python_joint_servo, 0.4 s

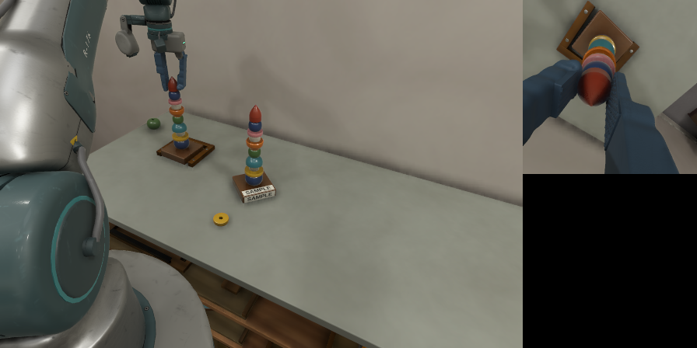R joints -30 54 55 1 70 9, 654 368 1021, -1 1 -100, -36 93 1, 28. Torso joints 232. Base. Camera -17 -240 1352, 73 32 -60, 42 -90 4
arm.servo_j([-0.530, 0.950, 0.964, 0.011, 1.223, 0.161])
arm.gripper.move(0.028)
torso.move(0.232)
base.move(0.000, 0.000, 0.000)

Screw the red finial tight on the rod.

arm.servo_j([-0.523, 0.989, 0.887, 0.001, 1.261, 1.059])
arm.gripper.move(0.000)
